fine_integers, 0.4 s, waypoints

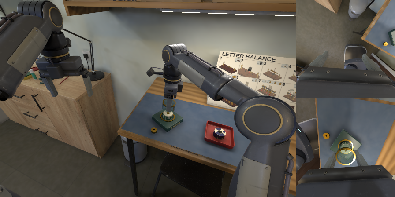R 530 -107 116, 0 0 -100, 98 -19 0, 57. L 453 248 236, 0 0 -100, 0 -100 0, 110. Base. Camera 60 -2 498, 80 -2 -60, -3 -100 0
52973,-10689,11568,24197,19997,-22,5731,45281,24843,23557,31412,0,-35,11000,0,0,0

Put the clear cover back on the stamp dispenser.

52963,-10681,10553,24193,19995,-4,5235,45292,24829,23552,31415,0,-9,11000,7,-1,0
